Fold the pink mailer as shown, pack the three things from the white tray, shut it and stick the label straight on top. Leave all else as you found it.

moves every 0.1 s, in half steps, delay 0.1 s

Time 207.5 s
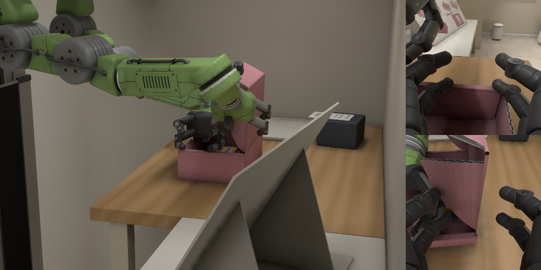C515 R523580584528553580595499468066t518456647i518538646m482537646r482463647e438543571 L497591589482511402402500519050t518533646i518467646m482467647r482533646e441562681

R479506479t500505500
R482502472t500502500 L495510502m500498500
R488502465 L495496502
R496500463 L499484515t500505500i500495500m500493500r500505500
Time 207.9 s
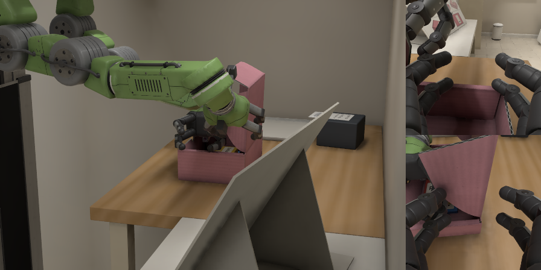C515 R520582579528553580595499468061t518461647i518538646m482537646r482463647e436544569 L496591590481512402402500519050t518533646i518467646m482466647r482532647e441562681

R500498462t500501500 L507474545t500511500i500490500m500487500r500513499
R500486467t500496500i500505500m500506500r500494500 L511474574t500516500i500485500m500485500r500517499e492488523
R496464476500504500500t500492500i500508500m500509500r500491500e502484486 L509482593t500513500i500486500m500488500r500515500e492490525
R494442484504508506500e498496495 L510490600m500494500r500509500e495492524
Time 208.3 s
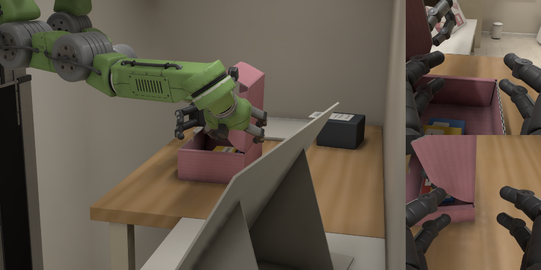C515 R520580571528553580595500468064t518460647i518540647m482540647r482460647e438540564 L498587600482513403402500519074t518546647i518456647m482453647r482545647e438560684

R494434488510510516500e500502496 L511496603e500494524
R504430491518512526500 L511498603
R513436495527510537500e537428473 L512498601e507498512
R516440499533510542500e543426470 L516500601
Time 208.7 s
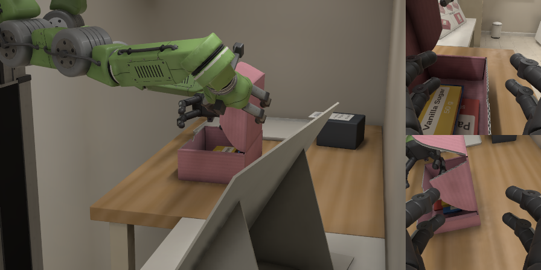C515 R520566568527549583590516461076t518454647i518546646m482546646r482454647e439538562 L500586622482512402402500518085t518550647i518449647m482449647r482551647e437559689

R517442501534510545500e542448471 L522500599
R516452512531510541500e535478483 L526502599e539488525
R518460533523508531500e523498502 L529502598e546482529
R521474559515506520500 L539504581498504499500
